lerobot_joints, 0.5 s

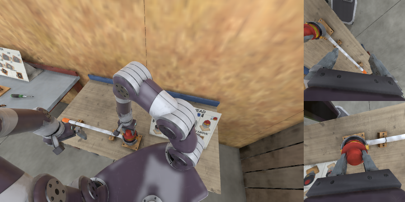R joints -30 25 31 110 20 18 50, 318 -12 173, -9 7 -99, 64 77 -1, 47. L joints 12 1 15 129 0 35 -12, 319 243 322, 0 0 -100, 0 100 0, 94. Torso joints 872. Base. Camera 8 -29 888, 53 -24 -81, -41 -91 0
{"right_j1.pos": -30.1, "right_j2.pos": 25.3, "right_j3.pos": 30.5, "right_j4.pos": 109.6, "right_j5.pos": 20.4, "right_j6.pos": 18.1, "right_j7.pos": 50.4, "right_grip.pos": 50, "left_j1.pos": 11.8, "left_j2.pos": 0.5, "left_j3.pos": 15.3, "left_j4.pos": 128.8, "left_j5.pos": 0.1, "left_j6.pos": 35.3, "left_j7.pos": -11.9, "left_grip.pos": 100, "t1.pos": 871.8, "forward.pos": 0.0, "left.pos": 0.0, "turn_left.pos": 0.0}

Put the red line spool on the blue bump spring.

{"right_j1.pos": -29.9, "right_j2.pos": 26.5, "right_j3.pos": 32.6, "right_j4.pos": 108.1, "right_j5.pos": 23.6, "right_j6.pos": 16.3, "right_j7.pos": 46.9, "right_grip.pos": 39, "left_j1.pos": 11.8, "left_j2.pos": 0.5, "left_j3.pos": 15.3, "left_j4.pos": 128.8, "left_j5.pos": 0.1, "left_j6.pos": 35.2, "left_j7.pos": -11.9, "left_grip.pos": 100, "t1.pos": 871.9, "forward.pos": 0.1, "left.pos": 0.2, "turn_left.pos": 0.0}
